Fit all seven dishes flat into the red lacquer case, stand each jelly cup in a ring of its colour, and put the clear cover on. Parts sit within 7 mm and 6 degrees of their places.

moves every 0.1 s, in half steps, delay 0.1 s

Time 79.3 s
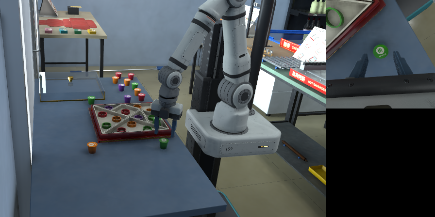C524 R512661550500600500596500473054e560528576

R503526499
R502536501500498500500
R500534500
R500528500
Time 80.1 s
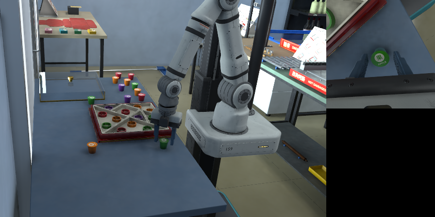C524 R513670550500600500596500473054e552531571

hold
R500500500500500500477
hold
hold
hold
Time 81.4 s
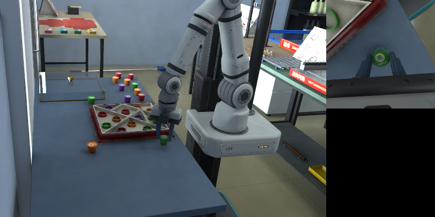C524 R512666551500600500596500473037e556529574

R462452559
R451476576
R445500582
R448508577
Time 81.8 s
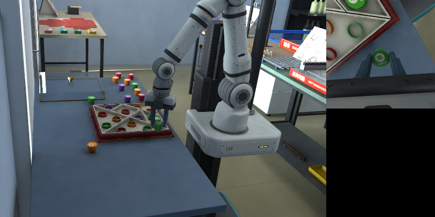C524 R504657562500600500596500473037e561527581

R458510562
R473510542
R485508524
R493504510
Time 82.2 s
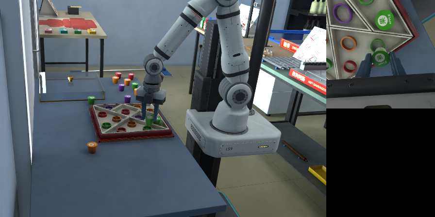C524 R496658575500600500596500473037e555529584

hold
R500500500
hold
R502502501
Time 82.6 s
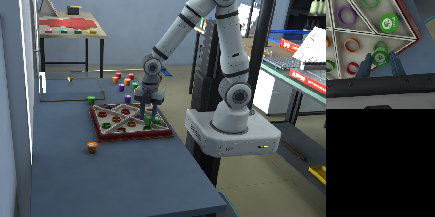C524 R495659576500600501596500473037e554529584

R502512501
R502522501
R502528501
R500528500
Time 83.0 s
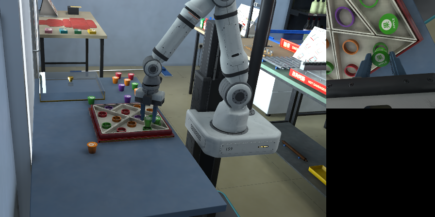C524 R495661576500600501596500473037e552529584

R500522500
R500516500
hold
hold
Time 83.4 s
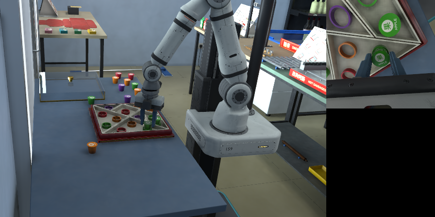C524 R495666576500600501596500473037e548531583

hold
R500500500500500500517
hold
hold
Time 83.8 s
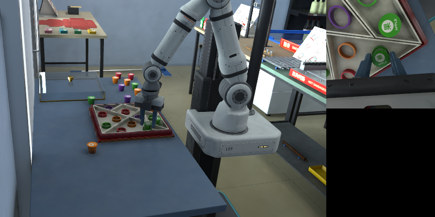C524 R495666576500600500596500473042e547531583

hold
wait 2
R500490500
R500474500
R494458494
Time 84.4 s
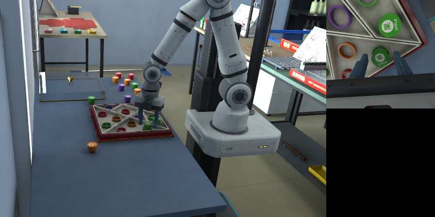C524 R495666576500600500596500473054e548531583

R483450484
R463458467
R444474448
R428494435
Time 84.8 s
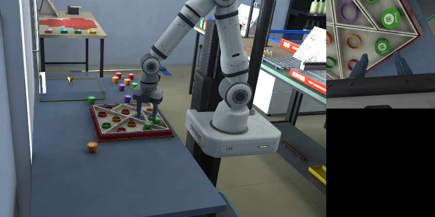C524 R492657573499600500596501473054e553529583

R424502430
R424506430
R424508430
R424510430
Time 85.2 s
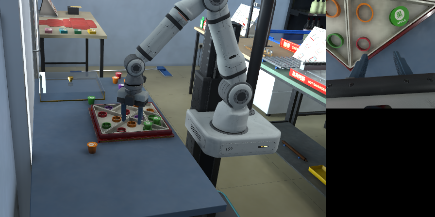C524 R477656560500600501596500473054e542534577

R424510430
R424510430
R424512430
R428512435
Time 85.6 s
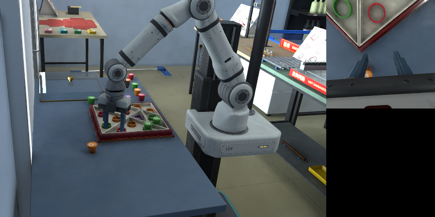C524 R462658546500600501596500473054e530541569

R438510442
R451508456
R465506468
R478504482
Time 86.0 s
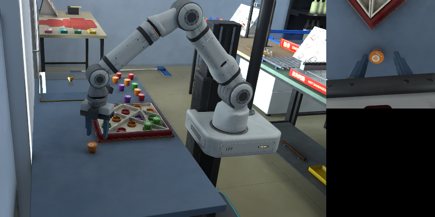C524 R449660534500600501596500473054e520550563

hold
hold
hold
hold
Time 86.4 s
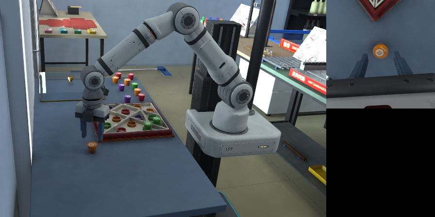C524 R446661532500600500596500473054e519552561

R500512500
R500526500500502500500
R500536500
R500534500
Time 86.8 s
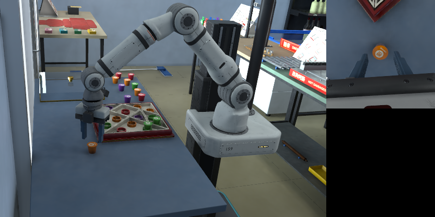C524 R446663532500600500596500473054e518553561

R500528500
R500520500
R500512500
hold
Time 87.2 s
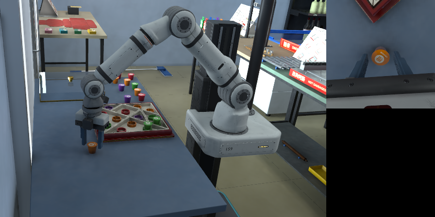C524 R446669532500600500596500473054e515556560

hold
hold
R500500500500500500477
hold
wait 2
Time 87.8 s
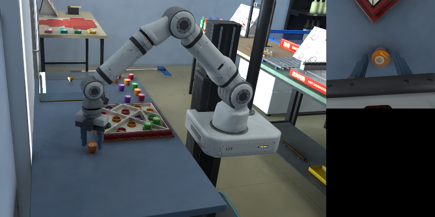C524 R446670532500600500596500473048e515556560

hold
hold
R500494500
R500484500
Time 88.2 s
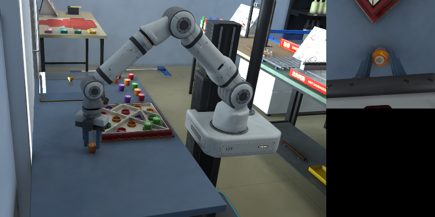C524 R446670532500600500596500473037e515556560

R503472504
R508462511
R515452524
R523442537
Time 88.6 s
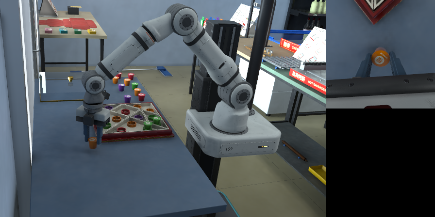C524 R447664533500600500596500473037e517553561

R532446555
R543462573
R550482585
R554496590
